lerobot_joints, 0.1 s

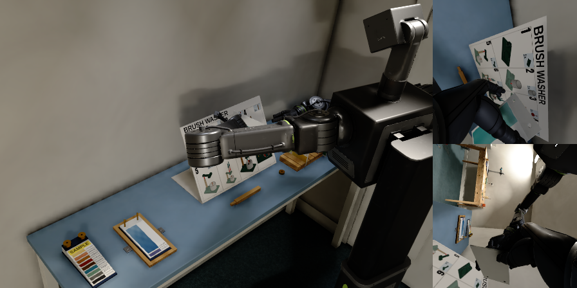R joints 43 33 -68 107 -60 30 57, 417 96 283, 44 78 -45, -67 62 40, 0, tips 13 34 105, 20 44 106, 5 45 105, -8 36 47, -18 35 43. L joints 75 78 -103 131 -146 30 29, 475 205 278, 71 -69 -10, -9 -23 97, 81, tips 13 10 103, 20 -89 104, 6 -90 105, -8 -34 56, -18 -33 50. Torso joints 860. Base. Camera -639 964 1157, 69 -43 -58, -48 -88 8
{"right_j1.pos": 43.1, "right_j2.pos": 32.7, "right_j3.pos": -67.6, "right_j4.pos": 106.8, "right_j5.pos": -59.6, "right_j6.pos": 30.4, "right_j7.pos": 57.4, "right_grip.pos": 0, "right_thumb_x.pos": 12.7, "right_thumb_y.pos": 34.0, "right_thumb_z.pos": 105.0, "right_index_x.pos": 20.1, "right_index_y.pos": 43.6, "right_index_z.pos": 106.0, "right_middle_x.pos": 4.7, "right_middle_y.pos": 45.5, "right_middle_z.pos": 104.8, "right_ring_x.pos": -8.5, "right_ring_y.pos": 36.1, "right_ring_z.pos": 47.1, "right_little_x.pos": -18.3, "right_little_y.pos": 35.0, "right_little_z.pos": 43.0, "left_j1.pos": 75.3, "left_j2.pos": 78.5, "left_j3.pos": -103.3, "left_j4.pos": 130.6, "left_j5.pos": -146.1, "left_j6.pos": 29.7, "left_j7.pos": 29.0, "left_grip.pos": 100, "left_thumb_x.pos": 12.9, "left_thumb_y.pos": 10.4, "left_thumb_z.pos": 103.1, "left_index_x.pos": 19.7, "left_index_y.pos": -89.1, "left_index_z.pos": 104.3, "left_middle_x.pos": 5.5, "left_middle_y.pos": -89.6, "left_middle_z.pos": 105.3, "left_ring_x.pos": -8.2, "left_ring_y.pos": -33.6, "left_ring_z.pos": 55.6, "left_little_x.pos": -18.1, "left_little_y.pos": -32.9, "left_little_z.pos": 50.2, "t1.pos": 860.5, "forward.pos": 0.0, "left.pos": 0.0, "turn_left.pos": 0.0}

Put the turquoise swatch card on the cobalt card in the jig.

{"right_j1.pos": 43.1, "right_j2.pos": 32.8, "right_j3.pos": -67.4, "right_j4.pos": 106.8, "right_j5.pos": -59.5, "right_j6.pos": 30.6, "right_j7.pos": 57.2, "right_grip.pos": 0, "right_thumb_x.pos": 15.9, "right_thumb_y.pos": 47.9, "right_thumb_z.pos": 99.9, "right_index_x.pos": 19.2, "right_index_y.pos": 40.5, "right_index_z.pos": 104.6, "right_middle_x.pos": 4.7, "right_middle_y.pos": 40.6, "right_middle_z.pos": 102.4, "right_ring_x.pos": -8.5, "right_ring_y.pos": 36.3, "right_ring_z.pos": 47.0, "right_little_x.pos": -18.0, "right_little_y.pos": 35.1, "right_little_z.pos": 43.0, "left_j1.pos": 73.5, "left_j2.pos": 75.4, "left_j3.pos": -101.3, "left_j4.pos": 130.7, "left_j5.pos": -151.4, "left_j6.pos": 33.8, "left_j7.pos": 36.1, "left_grip.pos": 100, "left_thumb_x.pos": 12.9, "left_thumb_y.pos": 10.2, "left_thumb_z.pos": 103.8, "left_index_x.pos": 19.7, "left_index_y.pos": -89.2, "left_index_z.pos": 104.4, "left_middle_x.pos": 5.5, "left_middle_y.pos": -89.8, "left_middle_z.pos": 105.3, "left_ring_x.pos": -8.5, "left_ring_y.pos": -33.7, "left_ring_z.pos": 55.8, "left_little_x.pos": -17.2, "left_little_y.pos": -32.9, "left_little_z.pos": 50.0, "t1.pos": 860.5, "forward.pos": 0.0, "left.pos": 0.0, "turn_left.pos": 0.0}
